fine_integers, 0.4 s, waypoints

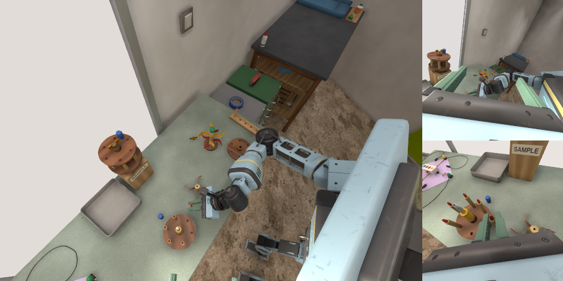R 516 -70 949, 72 26 -65, 35 -93 2, 13. L 399 118 1297, 28 -95 -12, -95 -29 10, 110. Base. Camera 424 75 1757, 13 -50 -86, -94 -34 5
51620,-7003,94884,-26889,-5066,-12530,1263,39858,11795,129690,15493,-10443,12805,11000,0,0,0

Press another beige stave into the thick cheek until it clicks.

52025,-2187,92484,-26734,-5394,-12451,0,39882,11807,129613,15501,-10427,12787,11000,-17,-29,0
